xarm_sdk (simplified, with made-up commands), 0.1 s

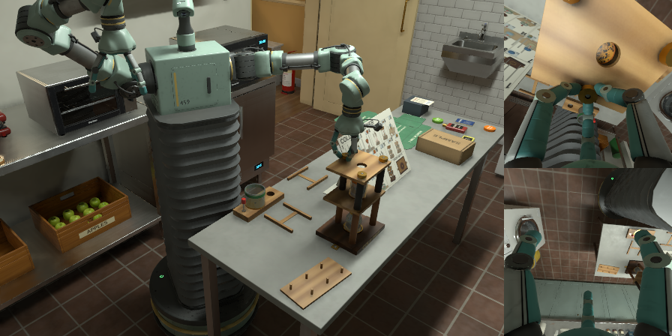R 363 -268 607, 0 0 -100, 0 100 0, 142, tips 0 -82 147, 71 41 147, -71 41 147. L 489 406 302, 0 0 -100, 99 -14 0, 23, tips 0 19 146, 16 -11 147, -17 -9 146. Base. Camera 1543 -372 1001, -80 33 -51, 38 92 -1
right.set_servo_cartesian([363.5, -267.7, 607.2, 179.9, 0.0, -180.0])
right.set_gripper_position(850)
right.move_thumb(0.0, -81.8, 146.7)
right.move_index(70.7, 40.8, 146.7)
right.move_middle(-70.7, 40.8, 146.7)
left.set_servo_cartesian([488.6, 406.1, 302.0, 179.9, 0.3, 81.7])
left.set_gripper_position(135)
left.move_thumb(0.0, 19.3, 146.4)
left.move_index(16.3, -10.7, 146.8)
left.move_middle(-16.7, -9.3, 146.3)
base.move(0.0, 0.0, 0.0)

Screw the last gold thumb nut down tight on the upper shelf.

right.set_servo_cartesian([363.3, -267.5, 607.2, 179.9, -0.1, -180.0])
left.set_servo_cartesian([489.0, 406.5, 302.7, 179.6, 0.0, 46.7])
left.set_gripper_position(46)
left.move_thumb(0.0, -3.6, 133.4)
left.move_index(-11.5, 10.1, 125.8)
left.move_middle(11.3, 5.7, 126.3)
base.move(0.2, 0.2, 0.0)
